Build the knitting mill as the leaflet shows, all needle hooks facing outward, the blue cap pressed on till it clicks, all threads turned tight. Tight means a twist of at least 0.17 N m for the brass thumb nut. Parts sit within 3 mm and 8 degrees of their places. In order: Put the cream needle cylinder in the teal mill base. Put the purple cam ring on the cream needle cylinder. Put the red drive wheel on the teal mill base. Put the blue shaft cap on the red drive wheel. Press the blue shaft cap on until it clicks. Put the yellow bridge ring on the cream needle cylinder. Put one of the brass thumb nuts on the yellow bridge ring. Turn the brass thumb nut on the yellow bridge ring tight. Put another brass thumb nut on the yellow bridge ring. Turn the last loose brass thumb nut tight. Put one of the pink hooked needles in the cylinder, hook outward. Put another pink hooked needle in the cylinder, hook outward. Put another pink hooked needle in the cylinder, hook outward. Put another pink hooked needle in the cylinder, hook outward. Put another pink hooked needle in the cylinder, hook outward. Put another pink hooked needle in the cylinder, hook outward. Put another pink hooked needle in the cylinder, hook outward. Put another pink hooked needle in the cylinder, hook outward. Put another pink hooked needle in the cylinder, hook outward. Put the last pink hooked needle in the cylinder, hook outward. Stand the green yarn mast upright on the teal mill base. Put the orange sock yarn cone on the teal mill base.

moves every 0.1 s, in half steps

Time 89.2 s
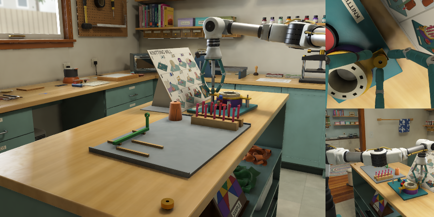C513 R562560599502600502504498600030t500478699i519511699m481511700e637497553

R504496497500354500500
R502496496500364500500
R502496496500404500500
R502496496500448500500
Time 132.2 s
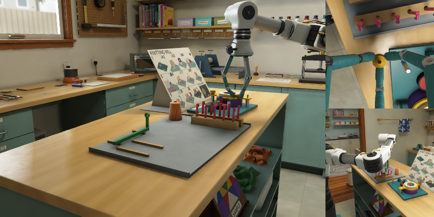C513 R575552529500600502467498595018t500485698i513508699m486508699e655499554

R568496646501458498500
R568496646501460498500
R569498644503462499500
R567498643503464499500m523488490
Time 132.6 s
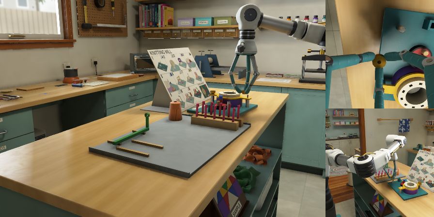C513 R586552554500600502447498585018t500485698i512508699m485507699e671500553

R565500635503468499500
R558502623503474499500
R542510587503482499500
R523514550
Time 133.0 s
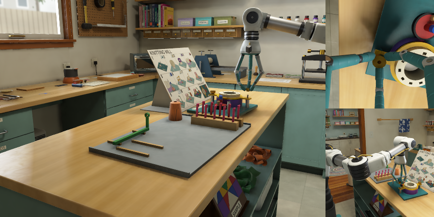C513 R595553573500600502436498577018t500485698i512508699m486508699e680500551

R510514519
hold
hold
hold
hold
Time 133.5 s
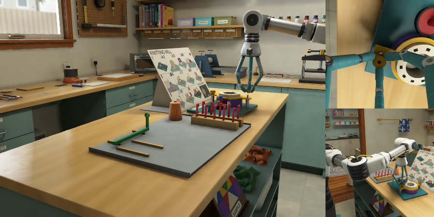C513 R596555574500600503435498576018t500485698i512508699m486508699e681500551

Rt499513496i482490492m523488490
hold
R498496495
hold
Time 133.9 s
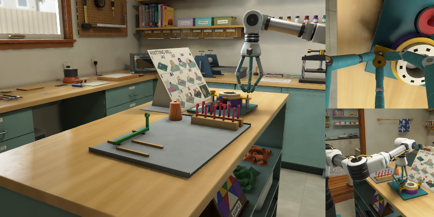C513 R596555574500600503435498576018t500485698i512508699m486508699e681500551

R498496495
hold
hold
R500498496
R500502496
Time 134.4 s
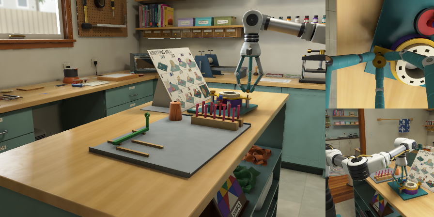C513 R596555574500600503435498576018t500485698i513508699m486508699e680500551

R500506496
R500508496
R500506496
R500506496
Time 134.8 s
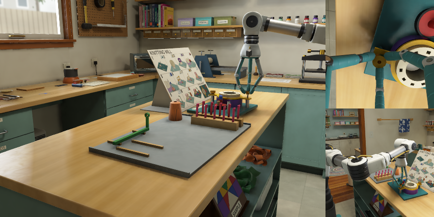C513 R595556574500600503435498576018t500485698i513508699m486508699e681500551

R501506498
R501506498
R501508498
R501498498
